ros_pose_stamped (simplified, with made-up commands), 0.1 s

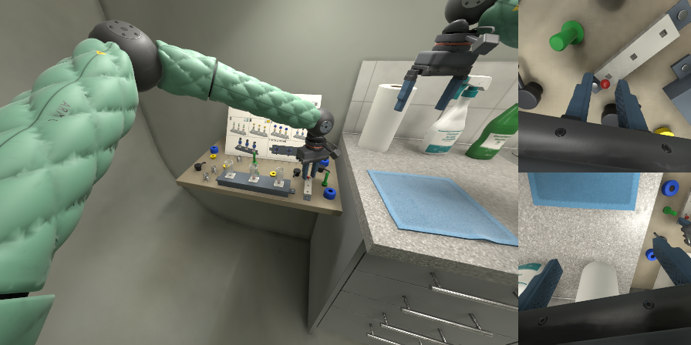R 599 -487 301, 0 0 -100, 0 100 0, 110. L 672 -246 29, 0 0 -100, -27 96 0, 28. Camera 148 -13 428, 81 -6 -58, -8 -100 0
right_pose: {position: {x: 0.5986, y: -0.4867, z: 0.3014}, orientation: {x: 0.000, y: -1.000, z: -0.001, w: 0.000}}
right_gripper: {position: 0.1100}
left_pose: {position: {x: 0.6722, y: -0.2461, z: 0.0286}, orientation: {x: 0.136, y: -0.991, z: 0.000, w: 0.002}}
left_gripper: {position: 0.0279}

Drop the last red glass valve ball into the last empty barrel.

right_pose: {position: {x: 0.5988, y: -0.4866, z: 0.3016}, orientation: {x: 0.000, y: -1.000, z: -0.002, w: 0.000}}
left_pose: {position: {x: 0.6721, y: -0.2460, z: 0.0260}, orientation: {x: 0.136, y: -0.991, z: 0.000, w: -0.002}}
left_gripper: {position: 0.0099}
